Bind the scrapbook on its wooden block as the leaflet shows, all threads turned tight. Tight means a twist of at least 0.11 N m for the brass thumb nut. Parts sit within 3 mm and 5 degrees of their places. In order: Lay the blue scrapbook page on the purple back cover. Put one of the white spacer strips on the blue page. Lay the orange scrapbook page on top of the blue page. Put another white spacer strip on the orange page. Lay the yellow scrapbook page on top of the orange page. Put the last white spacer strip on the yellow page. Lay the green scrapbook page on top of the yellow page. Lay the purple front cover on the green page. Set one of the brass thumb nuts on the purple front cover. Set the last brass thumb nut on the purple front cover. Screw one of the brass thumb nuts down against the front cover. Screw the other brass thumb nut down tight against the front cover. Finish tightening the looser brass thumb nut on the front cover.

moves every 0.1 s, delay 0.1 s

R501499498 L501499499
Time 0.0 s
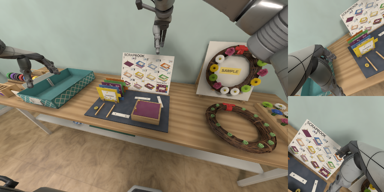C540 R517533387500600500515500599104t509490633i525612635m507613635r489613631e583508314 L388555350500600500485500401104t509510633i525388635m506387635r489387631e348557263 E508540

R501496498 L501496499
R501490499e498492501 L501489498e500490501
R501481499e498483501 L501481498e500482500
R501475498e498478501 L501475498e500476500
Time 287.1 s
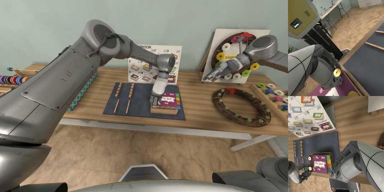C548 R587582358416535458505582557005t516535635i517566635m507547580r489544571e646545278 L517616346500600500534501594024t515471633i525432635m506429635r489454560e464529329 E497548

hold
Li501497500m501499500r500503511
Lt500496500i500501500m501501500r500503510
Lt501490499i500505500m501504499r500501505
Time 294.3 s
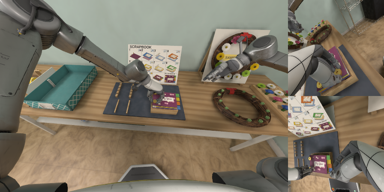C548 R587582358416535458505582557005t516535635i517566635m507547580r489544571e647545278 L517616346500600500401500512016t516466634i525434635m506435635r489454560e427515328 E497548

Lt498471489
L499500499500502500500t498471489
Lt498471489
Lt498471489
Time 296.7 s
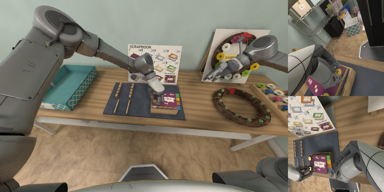C548 R587582358416535458505582557005t516535635i517566635m507547580r489544571e646545278 L517616346500600500430500571016t516466634i525434635m507435635r489454560e436523331 E497548

Lt495471488
L499500498501505500500t495471488
L499500499501512500500t495471488
L499500499500513500500t494471488
L499500498500508500500t494471489
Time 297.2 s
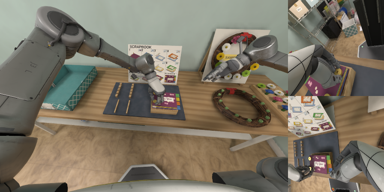C548 R587582358416535458505582557005t516535635i517566635m507547580r489544571e646545278 L517616346500600500435500576016t516466634i525434635m507435635r489454560e438524331 E497548

Lt494472489
L498500498t494472489m499510496
Lt494472489
L499499499t494472489
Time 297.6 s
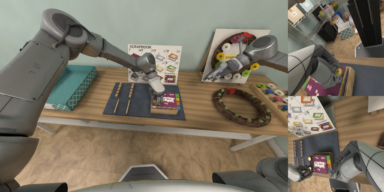C548 R587582358416535458505582557005t516535635i517566635m507547580r489544571e646545278 L517616346501600500441500581016t516466634i526433635m507436635r489454560e440524331 E497548

Lt494472489
Lt494472489
Lt494472489
Lt496483494i499509497m500506497
Lt499497500i500502500m500501500
Lt500501500i500499500m500499500
hold
Lt500500499i500499500m500499500
Lt500500499i500499500m500499500
Lt499503500i500496500m500496500
Lt499504500i499495500m500495500
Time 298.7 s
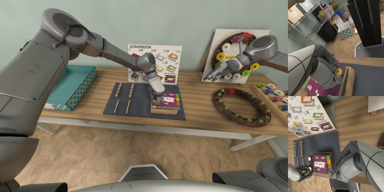C548 R587582358416535458505582557005t516535635i517566635m507547580r489544571e646545278 L517616346500600500441500581021t515469633i526431636m506434635r489454560e440524331 E497548

Li499495500
Lt500501500m500499500
hold
Lt500499500
hold
Li501499500
Li501500500
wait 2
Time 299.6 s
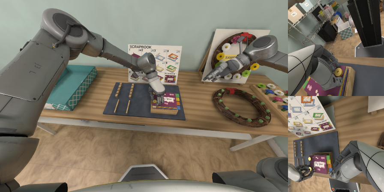C548 R587582358416535458505582557005t516535635i517566635m507547580r489544571e646545278 L517616346500600500441500581028t515471634i526426635m506430635r489454560e440524331 E497548

L498499498500499500500t500499501i500502500m501498500r500503511
L497498498500497500500t500498500m501500500
L497496498500490500500t500493499i499504499m500502499r500501507
L498494498500481500500t500499500i500501500m500499500r500500503
L498493498500468500500t500501500
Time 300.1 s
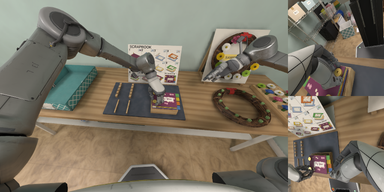C548 R587582358416535458505582557005t516535635i517566635m507547580r489544571e646545278 L517616346500600500435500576024t515469634i526428635m507430635r489457570e438523331 E497548

L499494498500457500500
L499497499501452499500
L499501499501451499500
L500503498500450499500
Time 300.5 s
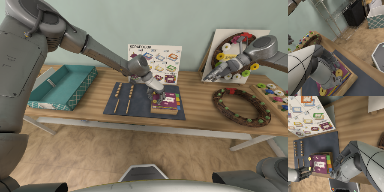C548 R587582358416535458505582557005t516535635i517566635m507547580r489544571e647545278 L517614346499600500404500529026t515470634i526428635m507428635r489457571e428515328 E497548

L500505498500454499500
L499504499501471500500
L499502499
hold
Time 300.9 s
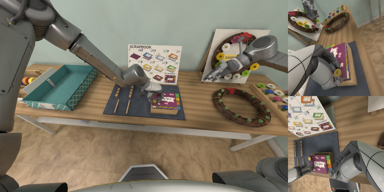C548 R587582358416535458505582557005t516535635i517566635m507547580r489544571e646545278 L517616346500600499405500468026t515470634i526428635m507428635r489457571e428508326 E497548

hold
hold
hold
L499500498t500499500i500502500m500501500
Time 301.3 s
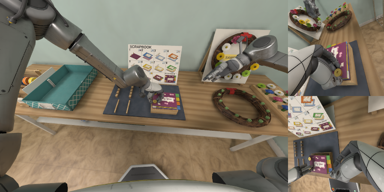C548 R587582358416535458505582557005t516535635i517566635m507547580r489544571e647545278 L517616345500600500406500467026t515470634i526428635m507428635r489457571e429507325 E497548

Lt501496500i500505500m500505500
hold
Lt500499500i500506500m500505500
Lt500502500i500506500m499500500
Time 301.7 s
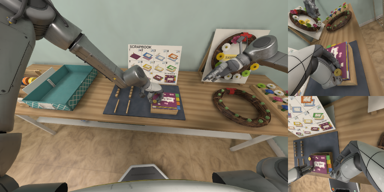C548 R587582358416535458505582557005t516535635i517566635m507547580r489544571e646545278 L517616345500600500406500467021t515468634i526431636m507432635r489457571e429507325 E497548

Li500506500
Lt500495499i499503499m500503499
L499501498t502483496i498508497m500509497r500500498
Lt503473491i497513494m500513494r500500497
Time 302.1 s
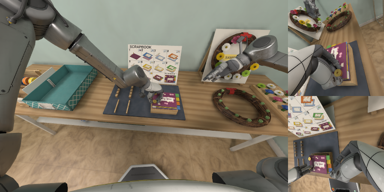C548 R587582358416535458505582557005t516535635i517566635m507547580r489544571e646545278 L517616345500600500406500467020t515470634i526434636m506432635r489457571e428507325 E497548

L499500499500501500500t503471489i497515494m499514494r500500497
L499500499500508500500t503472489r500500497
L499500499500514500500t503472490r500500497
L499500499500511500500t502472489r500500497
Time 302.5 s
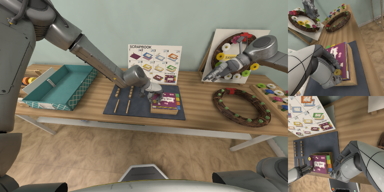C548 R587582358416535458505582557005t516535635i517566635m507547580r489544571e646545278 L517616345500600500404500472016t516467634i525435635m506434635r489457568e428508326 E497548

Lt502472489r500500497
Lt502472489r500499497
Lt502472489r500499497
L499500499500501500500t502472489
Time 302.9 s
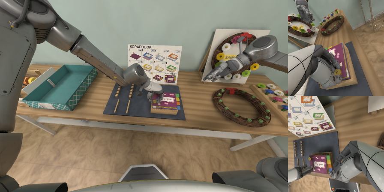C548 R587582358416535458505582557005t516535635i517566635m507547580r489544571e647545278 L517616345500600500402500481016t516467634i525435635m505435635r489456564e427510326 E497548

L499500499500508500500t502472489r500499498
L499500499500514500500t501472489
L499500499500512500500t501472489r500499499
Lt501473489i498516494r500498499
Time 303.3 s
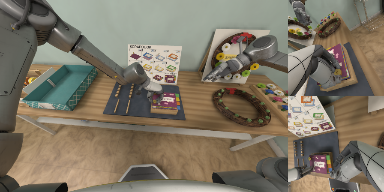C548 R587582358416535458505582557005t516535635i517566635m507547580r489544571e646545278 L517616346500600500400500491016t516466634i525434635m505436634r489455561e426511327 E497548

Lt501473490
Lt501473490m501511495
L499500498500502500500t501472490
L499500498500509500500t500472490
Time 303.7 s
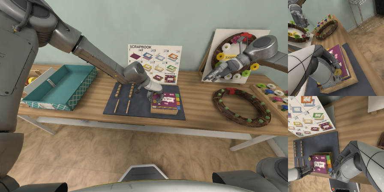C548 R587582358416535458505582557005t516535635i517566635m507547580r489544571e646545278 L517616346500600500400500495016t516467634i526434635m506436634r489453560e426512327 E497548

L499500498500514500500t500472490
L499500497500511500500t500472489
L499500498500505500500t500472489i497515495
Lt500472489i497516494m500509496
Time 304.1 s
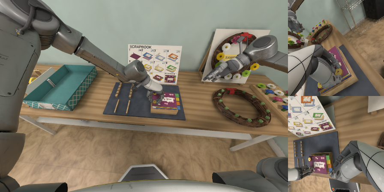C548 R587582358416535458505582557005t516535635i517566635m507547580r489544571e646545278 L517616345501600500400501509015t516467634i526434635m507438634r489453560e426514327 E497548

Lt500472489i497515495
Lt500479493i498512496m500507497
Lt500493498i499504499m500502499
Lt500501500i500499500m499500500
Lm500499500
Li500499500
L499500498t500501500i500499500m500499500
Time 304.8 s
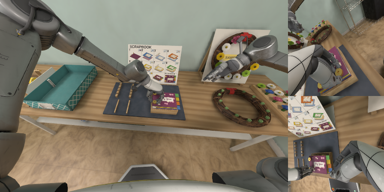C548 R587582358416535458505582557005t516535635i517566635m507547580r489544571e646545278 L517616346501600500400501509019t515469634i526432636m506436635r489453560e426515328 E497548

Lt500502500i500497500m500497500
Lt499504500i500494500m500493500r500502503
Li500494500m500491500r500503507
Lt500501500i500494500m500494500r500503507
Lt500499500m500498500r500501506
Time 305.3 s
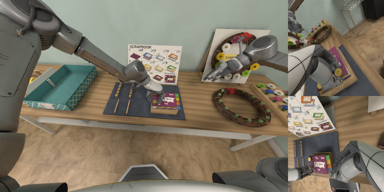C548 R587582358416535458505582557005t516535635i517566635m507547580r489544571e647545278 L517616345500600500400500510027t515472634i526429635m507429635r489455563e426515328 E497548

Lr500500504
Li500498501r500500503
Li500499501
Lr500500501
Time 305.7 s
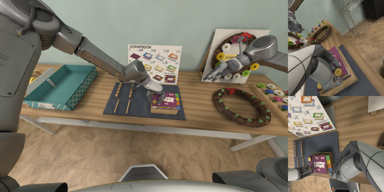C548 R587582358416535458505582557005t516535635i517566635m507547580r489544571e647545278 L517616345500600500400500510029t515471634i526426635m507427635r489456570e426515328 E497548

hold
Li500499500
Lt500499500i500501500
L499500498t501495500i500505500m500504500
L498500496
Lt501496500i500505500m500504501
Lt500501500i500506500m500504501
Li500506500m500504500
